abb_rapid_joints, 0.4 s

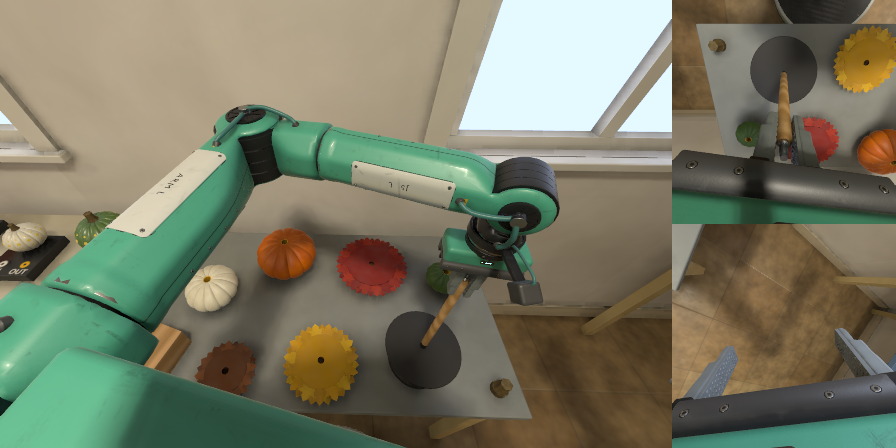R joints -20 65 25 125 -127 94 -35, 433 -548 301, 29 -23 -93, 75 -54 37, 110. L joints 92 1 -88 102 -88 92 -76, 421 -130 377, 0 0 -100, -4 100 0, 15. Torso joints 720. Base. Camera 132 18 792, 67 17 -72, 24 -97 0
T_ROB_R: MoveAbsJ [-19.9,64.7,25.2,124.6,-127.4,94.4,-35.4], vmax, fine, tool0;
T_ROB_R: g_MoveTo 110.0;
T_ROB_L: MoveAbsJ [91.6,1.0,-87.5,102.2,-88.1,92.2,-76.5], vmax, fine, tool0;
T_ROB_L: g_MoveTo 15.2;
Set_torso [720.2];
Set_base [0.0,0.0,0.0];

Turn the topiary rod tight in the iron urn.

T_ROB_R: MoveAbsJ [-19.9,64.7,25.2,124.5,-127.4,94.3,-35.4], vmax, fine, tool0;
T_ROB_L: MoveAbsJ [91.1,0.9,-87.1,101.9,-88.5,92.8,-128.2], vmax, fine, tool0;
T_ROB_L: g_MoveTo 10.4;
Set_base [0.2,0.0,0.0];
